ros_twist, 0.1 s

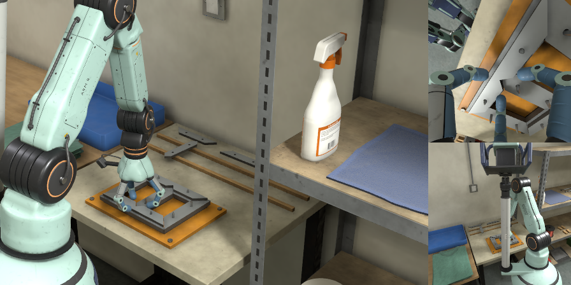R 249 185 43, -4 -2 -100, 92 40 -5, 50, tips 0 -27 138, 30 20 135, -29 20 136. Base. Camera -281 -1295 1059, 40 79 -47, 89 -45 1

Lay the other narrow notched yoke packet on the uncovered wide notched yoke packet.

twist: {linear: {x: 0.044, y: 0.017, z: -0.010}, angular: {x: 0.00, y: 0.00, z: 0.00}}
gripper: {position: 0.047}
thumb: {thumb_x: 0.000, thumb_y: 0.003, thumb_z: 0.010}
index: {index_x: 0.008, index_y: 0.029, index_z: 0.000}
middle: {middle_x: -0.001, middle_y: 0.020, middle_z: 0.001}
cmd_vel: {linear: {x: 0.000, y: 0.000}, angular: {z: 0.00}}
